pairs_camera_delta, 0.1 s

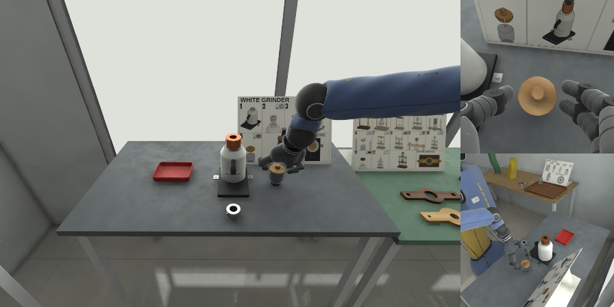R 180 51 832, -3 39 92, 100 -1 4, 67, tips 0 -45 176, 15 44 178, -15 45 178. Base. Camera 582, 0 -84 -54

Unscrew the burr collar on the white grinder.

position x=-7 y=-34 z=-20 rotation rx=-2.5 ry=+4.3 rz=+8.2 grip=+9 thumb thumb_x=+0 thumb_y=-5 thumb_z=+1 index index_x=+0 index_y=+4 index_z=+0 middle middle_x=+0 middle_y=+4 middle_z=+0 | base forward=+0 left=+0 turn_left=+0.0
